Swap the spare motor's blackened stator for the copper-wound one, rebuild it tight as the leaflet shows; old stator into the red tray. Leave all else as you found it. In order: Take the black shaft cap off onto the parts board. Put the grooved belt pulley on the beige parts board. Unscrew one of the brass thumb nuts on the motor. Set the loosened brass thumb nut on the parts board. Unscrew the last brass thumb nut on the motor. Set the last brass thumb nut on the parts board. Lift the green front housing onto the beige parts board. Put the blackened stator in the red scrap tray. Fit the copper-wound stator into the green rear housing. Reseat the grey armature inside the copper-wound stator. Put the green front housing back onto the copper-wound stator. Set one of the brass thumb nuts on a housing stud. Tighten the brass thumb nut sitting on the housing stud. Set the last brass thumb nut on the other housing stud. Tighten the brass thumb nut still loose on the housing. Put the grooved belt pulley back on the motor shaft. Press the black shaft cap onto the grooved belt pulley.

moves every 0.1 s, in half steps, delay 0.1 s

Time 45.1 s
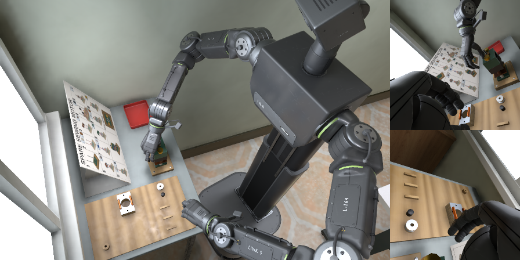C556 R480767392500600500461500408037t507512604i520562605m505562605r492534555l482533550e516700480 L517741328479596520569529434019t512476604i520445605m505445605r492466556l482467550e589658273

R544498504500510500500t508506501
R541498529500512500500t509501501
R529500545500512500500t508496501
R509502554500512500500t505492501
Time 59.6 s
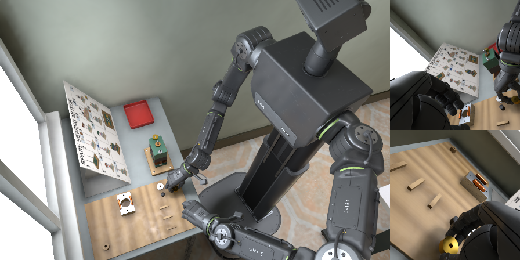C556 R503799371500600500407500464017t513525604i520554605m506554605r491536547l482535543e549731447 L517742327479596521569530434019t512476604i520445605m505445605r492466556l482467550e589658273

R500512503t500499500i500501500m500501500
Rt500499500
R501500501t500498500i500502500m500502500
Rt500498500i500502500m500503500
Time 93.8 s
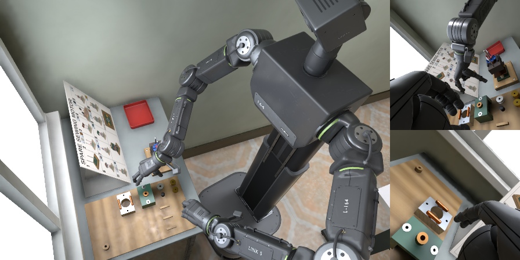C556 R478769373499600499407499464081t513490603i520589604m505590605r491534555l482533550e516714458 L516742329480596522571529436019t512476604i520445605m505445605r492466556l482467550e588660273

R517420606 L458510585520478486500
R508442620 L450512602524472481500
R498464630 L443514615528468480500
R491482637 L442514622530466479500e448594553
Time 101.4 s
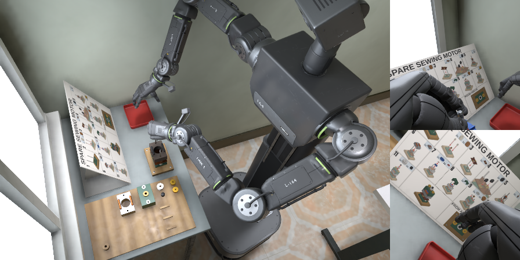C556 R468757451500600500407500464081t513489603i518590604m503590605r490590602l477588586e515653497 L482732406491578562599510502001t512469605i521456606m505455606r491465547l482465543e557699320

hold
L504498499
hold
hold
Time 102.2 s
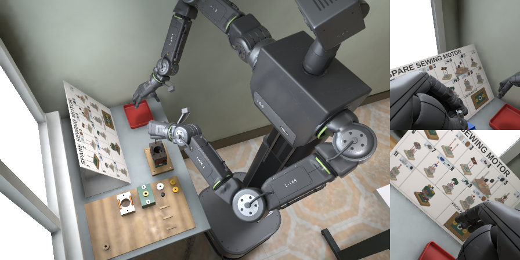C556 R468757451500600500407500464081t513489603i518590604m503590605r490590602l477588586e515653497 L483732406491578562599510502001t512469605i521456606m505455606r491465547l482465543e557700320

L510498487
L515498473t503489497r500499499
L524496453
R504496496t500503501i499497501m500497500r500497500l500498501 L532496439
R510498484t500505501i499495501m500495500r500495500l500497502 L540496419e538490428
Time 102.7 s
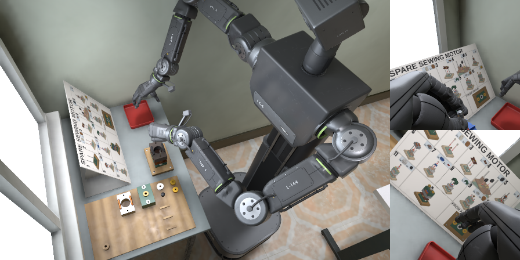C556 R468757451500600500407500464081t513489603i518590604m503590605r490590602l477588586e515653497 L484732403491578562599510502001t512469605i521456606m505455606r491464547l482465543e559700317

R515500467m500495500r500495500 L547498403e547484415
R525504443t500505500i500495500m500495500r500495500 L553498389e560478405
R530508421500498500500t500502500i500499500m500499500r500496500l500496502 L557498376e570472400
R537510399t500509501i500496501m500498500 L560498371e578462400
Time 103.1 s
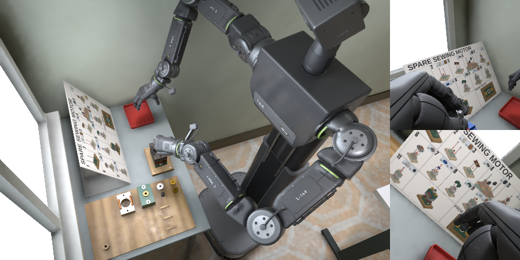C556 R470758445500600500407500464075t513496604i517583605m503583605r490583602l477585588e515659498 L491732386490578562599510502001t513469605i521455606m505455606r491464547l482465543e570697299

R543510385500496500500t500502500i500498500m500498500l500499501 L561496369
R547512375t500507501i500496501l500499500e511620480 L562496368
R546512374500496500500t500514500i500492500m500496500 L562496368
R543510382t500498500i500501500m500499500 L561498367
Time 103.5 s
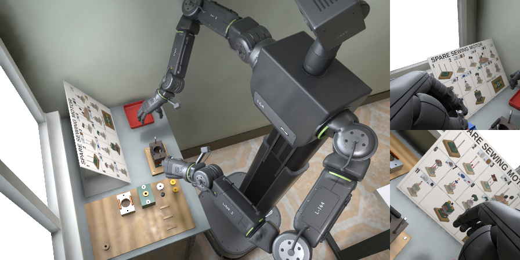C556 R475760429500600500407500463068t513500605i517580606m503582605r490582602l477582589e517672497 L499732367490578561599511502001t513469605i521455606m505455606r491464547l482465543e580692287

R537508396 L560498368
R530506418500498500500 L555498375e569414444
R522504440 L553496386e553404454
R515502465 L546496402
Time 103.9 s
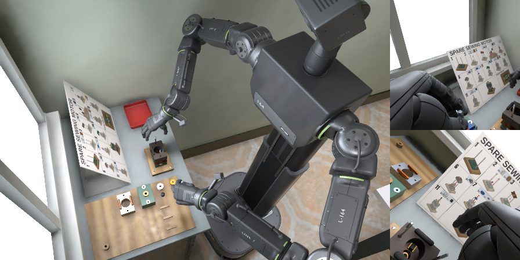C556 R481762412500600500408501461069t513499605i517581606m503581605r490582602l477579590e518690490 L509732345491578562599510502001t513469605i521455606m505455606r491464547l482465543e595681276

L537496419
L528498440500500500500
L521498456
L514498472
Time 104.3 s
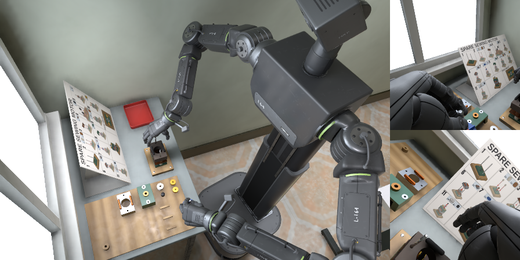C556 R483762407500600500408501461070t513498605i517581606m503581605r490582602l477579590e518694487 L515732331491578562599511502001t513469605i521455606m505455606r491464547l482465543e599666271

hold
hold
L503496500
hold
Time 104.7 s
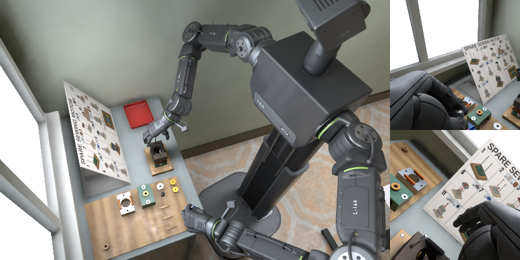C556 R483762407500600500408500461070t513498605i517581606m503581605r490582602l477579590e518694487 L516732327490578562599511502001t513469605i521455606m505455606r491464547l482465543e595656271

hold
L503498503
hold
hold
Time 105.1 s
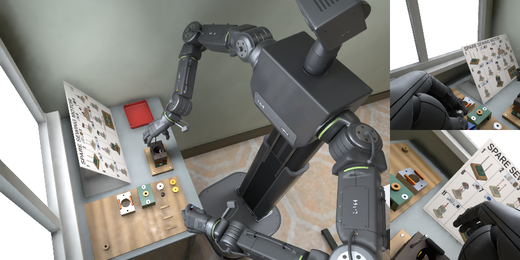C556 R483762407500600500408500461070t513498605i517581606m503581605r490582602l477579590e518694487 L516732327491578562599510502001t513469605i521455606m505455606r491464547l482465543e595655271

L503498506
hold
hold
hold
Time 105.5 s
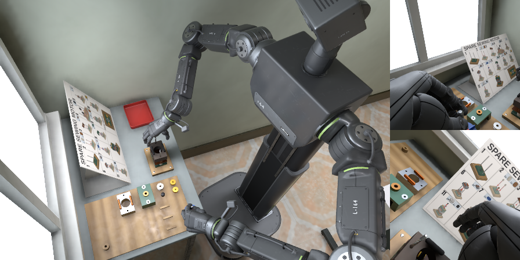C556 R483762407500600500408500461070t513498605i517581606m503581605r490582602l477579590e518694487 L516732327491578562599510502001t513469605i521455606m505455606r491464547l482465543e595656271

hold
R501516501
R503534503
R503558503
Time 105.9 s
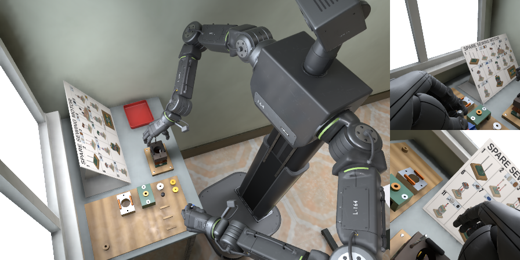C556 R483763407500600500408500461070t513498605i517581606m503581605r490582602l477579590e519695487 L516732327491578562599510502001t513469605i521455606m505455606r491464547l482465543e595657271

R503572503
R501578501
R503576500
R503564500
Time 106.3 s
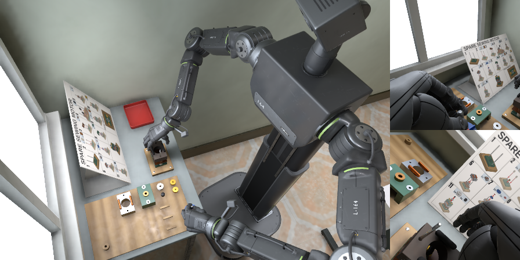C556 R483775407501600500408501461070t513498605i517581606m503581605r490582602l477579590e522701483 L516732327491578562599510502001t513469605i521455606m505455606r491464547l482465543e595657271

R504548501t500502500i500499500m500497500r500497500l500496501
R504528501t500507500i500493500m500491500r500491500l500494501
R501514501t500511500i500490500m500488500r500488500
Rt500510500i500490500m500489500r500489500l499497500
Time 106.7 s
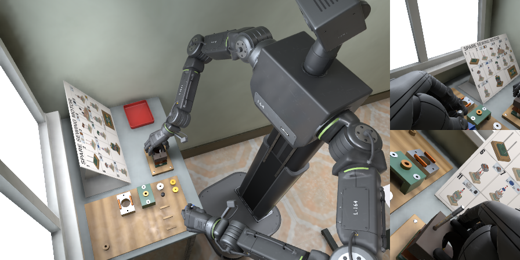C556 R483783407500600500408501461061t513502605i517577606m503575605r490576602l478572592e524705481 L516732327491578562599510502001t513469605i521455606m505455606r491464547l482465543e595657271

Rt500505500i500496500m500499500r500496500l499504499
Rt500508500i500499500m500499500
R504500501t501524497i500492500m500495499r500497500l499504499
Rt502537491i500483498m500490498r500495500l499500500
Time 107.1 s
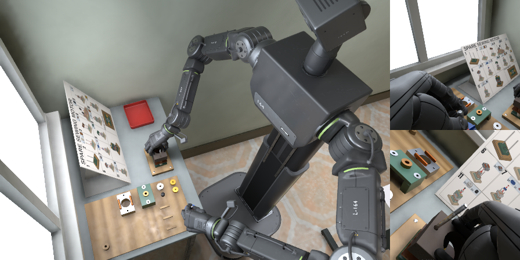C556 R482783407500600500408500461053t513506605i517572606m503572605r490571602l477573592e524705481 L516732327491578562599510502001t513469605i521455606m505455606r491464547l482465543e595657271

Ri500482498m500489498l500499500
Rt503538489i500478497m500485497
Rt503537489m500484497l500499500
hold
R501498501 Lt503488496
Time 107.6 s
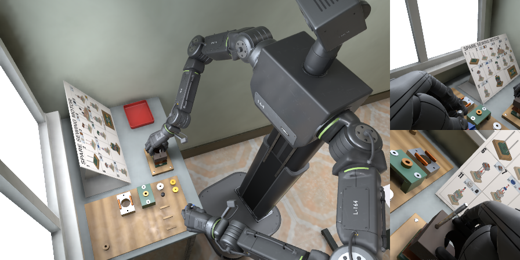C556 R483783407500600500408500461050t513509605i518572606m503572605r490572602l477573592e524705481 L516732327491578562599510502001t513469605i521455606m505455606r491464547l482465543e595657271

R501490501
R503476500t502536490i499480497m501486497l500499500
R503458500t502534491i499481497
R503440500t501531492i500482497m501487497e480470517
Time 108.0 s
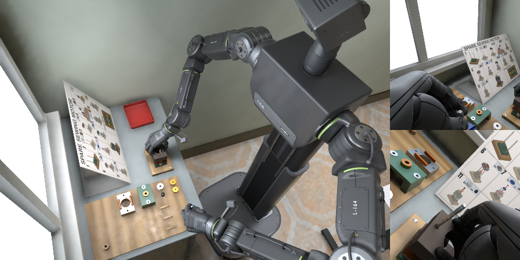C556 R483781407501600500408501461050t514509605i517572606m503571605r490571602l477572592e523704482 L516732327491578562599510502001t513469605i521455606m505455606r491464547l482465543e595657271

R503430500t501528494i500485498m500488498e479464519
R503420500t500525495i500487499m500489498r500496499e478462517
R503420500t500523496i500488499m500490498e480462517
R504422501t500521496i500489499e482462516
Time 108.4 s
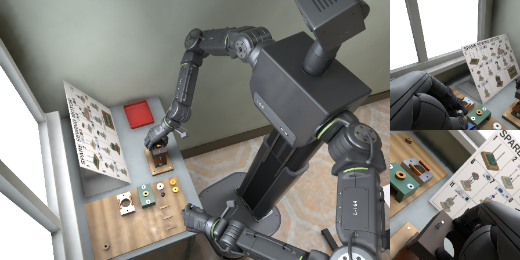C556 R483771407500600500408500461051t513508605i517572605m503571605r490571602l477572592e521699485 L516732327491578562599510502001t513469605i521455606m505455606r491464547l482465543e596657271

R504434501t500524496i500488499r500496500e485468513
R503446500t501530494i500484499m500488498r500495500e487474507
R503464500t502537490i500481497m500486497l500499500e492484503
Rt502538489i500480497r501494500e494492500
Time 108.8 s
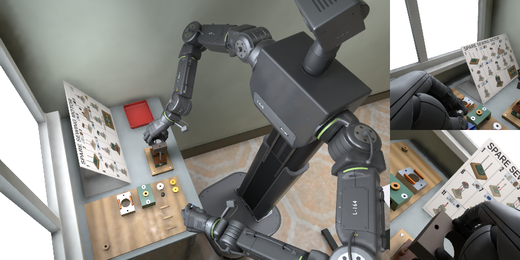C556 R483762407500600500408500461050t513508605i517571605m503571605r489571602l477572592e519694487 L516732327491578562599510502001t513469605i521455606m505455606r491464547l482465543e596657271

Rt502540487i500478496m501484496
Rt502541487l500499500
Rt502540488m501484497
Rt501537490i499480497m500485497
R500492508t500529494i499485498m500488498r500496500
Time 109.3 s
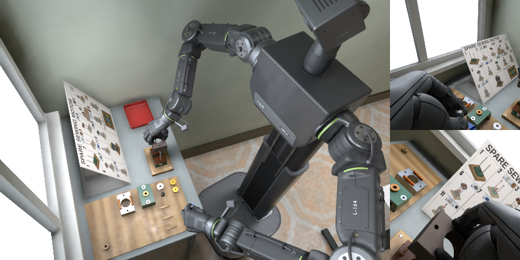C556 R482761407501600500408501461050t514508605i518571605m504571606r490570602l477570592e518693488 L516732327491578562599510502001t513469605i521455606m505455606r491464547l482465543e595657271

R490488521t499522496i499489499m500490498r500497500l500501500
R479484541t498517498i500491500m501491499r500498500
R467482563t498514499i500493500m501492499
R454480584t499520497i500490499m500491498
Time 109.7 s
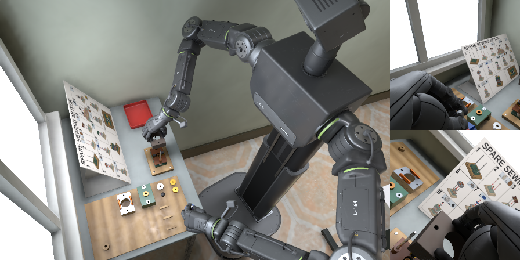C556 R480760411501600500408501461051t513507605i517571606m503571606r490570602l477571592e518690489 L516732327491578562599510502001t513469605i521455606m505455606r491464547l482465543e596657271

R444480602t501532493i500485498m500488497r500497499
R439492614t503542488i500480497m500485497r500495499l500499500
R439506619t503542487i500480497
R444528619501498501500t503542487i500479497r500495500
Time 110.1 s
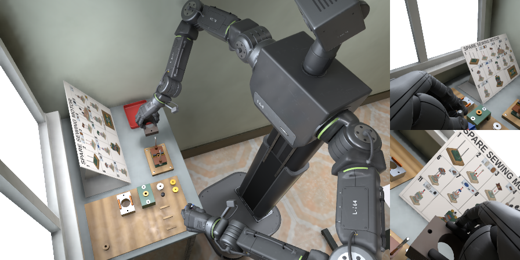C556 R471759428501600500408501461050t513508605i517570605m503570606r490570602l477571592e517675495 L516732328491578562599510502001t513469605i521455606m505455606r491464547l482465543e595657271

R450546616m500485496l500499500
R456560614t502539488i500480496
R460568612t501533492i500483498m501487497r500496500
R461570611t500526495i500487499m501489498r500497500
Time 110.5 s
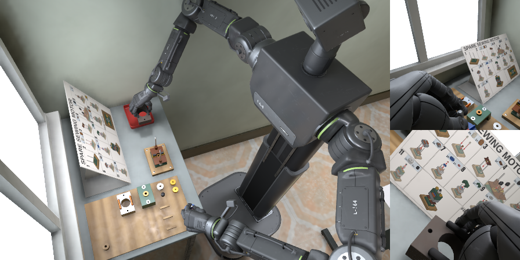C556 R462767447501600500408500460050t513508605i517571605m503570606r490570602l477570592e517669497 L516732327491578562599510502001t513469605i521455606m505455606r491464547l482465543e595657271

R464572608t500520497i500490499m501491498
R468570595t499515498i500493499m500492498r500498500l500501500
R474570575t499513499i500494500
R482564550t500520497i500491499m500491498
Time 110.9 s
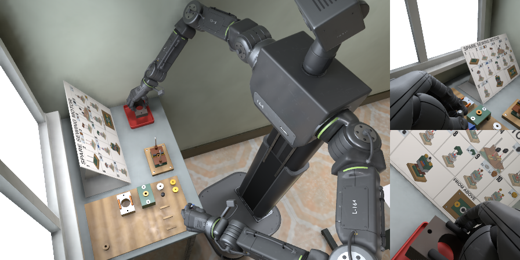C556 R455782466501600500408501460051t512507605i518571605m504570606r490570602l477571592e518679495 L516732328491578562599510502001t513469605i521455606m505455606r491464547l482465543e595657271

R492556526t502531494i499486499m500489498r501497499
R499540510t503542488i499480497m500486497r501495499l500499500
R503528503t500493501i500502501m500502501r500498500l500498500
R503516500i501509501
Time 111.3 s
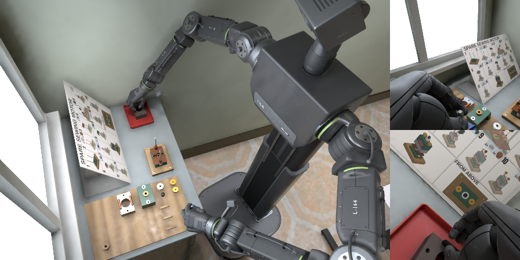C556 R454789469500600500408500460006t514538598i517555604m504559603r490567602l477570592e518686492 L516732327491578562599510502001t513469605i521455606m505455606r491464547l482465543e595657271

hold
Rm500503500
hold
hold
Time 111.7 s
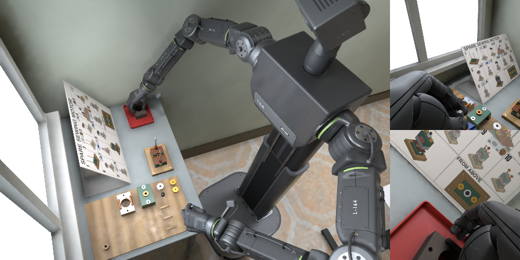C556 R454791469500600500408500460041t512513604i518567605m504567605r490567602l477569592e518688491 L516732328491578562599510502001t513469605i521455606m505455606r491464547l482465543e595657271

R504486499
R504470499t500499500r500501500
R507450487t500494500i500506500m500506500r500506500l500506500
R515438470t500488500i500511500m500511500r500512500l499510498
R526434445t500487500i500513500m500513500r500513500l500511497
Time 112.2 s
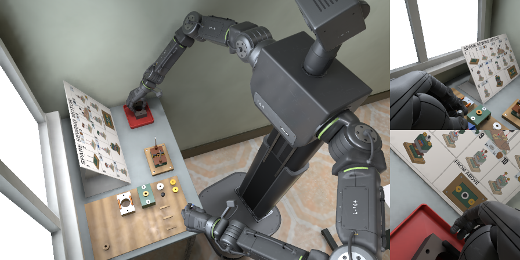C556 R454787469500600501408500460044t512511605i518568605m504568605r490568602l477571592e518685493 L516732327491578562599510502001t513469605i521455606m505455606r491464547l482465543e595657271

R537432419
R544432401l500504498
R548432388
R550432384
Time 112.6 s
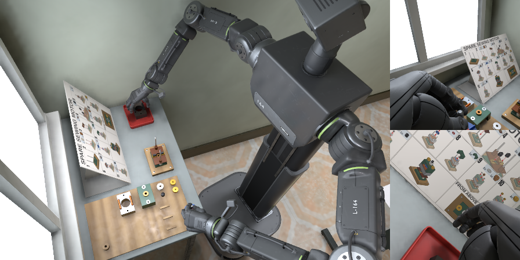C556 R458777457500600501408500460069t512498605i518580605m503580605r490581602l477581589e519677496 L516732328491578562599510502001t513469605i521455606m505455606r491464547l482465543e595657271

R551432382
R551436382l500499501
R550442378
R548454374l499500500
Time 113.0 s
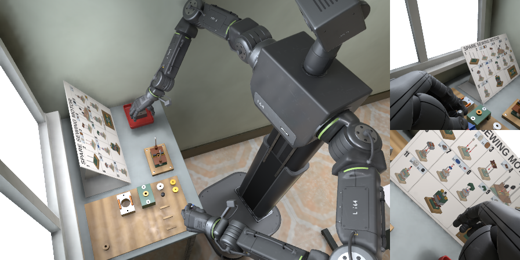C556 R466766438500600501408500460070t512498604i518581605m503581605r490581602l477581589e518674497 L516732327491578562599510502001t513469605i521455606m505455606r491464547l482465543e595657271

R547468369
R543480365e497602446
R543490362l500502499e494608429
R541494361
